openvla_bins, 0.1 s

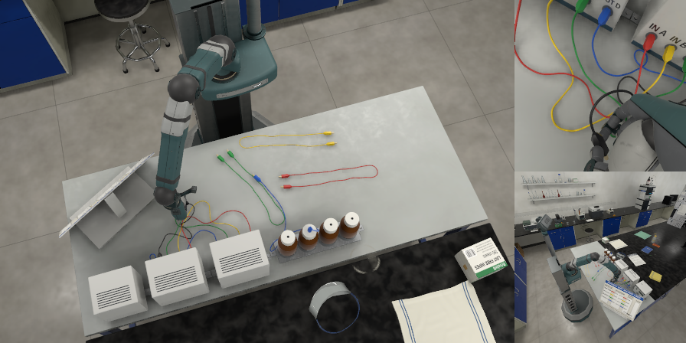R -273 113 2017, 6 -34 94, 3 94 34, 2, tips 18 35 106, 18 59 108, 7 45 62. Base. Camera 1943, -3 -41 -91

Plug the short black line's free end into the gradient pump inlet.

128 128 128 128 128 128 0 128 128 128 128 128 128 128 128 128 141 128 128
